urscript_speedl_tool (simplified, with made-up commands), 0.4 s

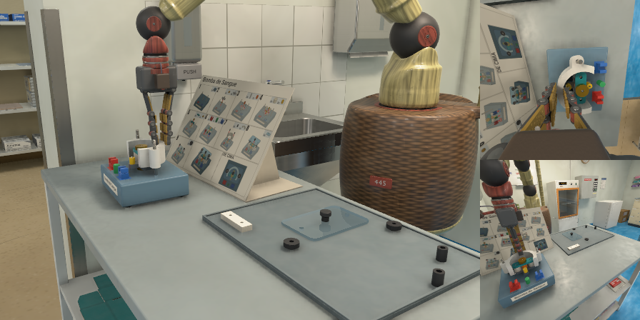R -206 263 1127, 0 100 0, -87 0 -50, 14. Camera 401, 0 28 96, 100 0 0

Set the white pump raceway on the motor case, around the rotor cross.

speedl(in_tool([0.000, -0.002, 0.044, 0.00, 0.00, 0.00]), a=5)
rq_move(255)
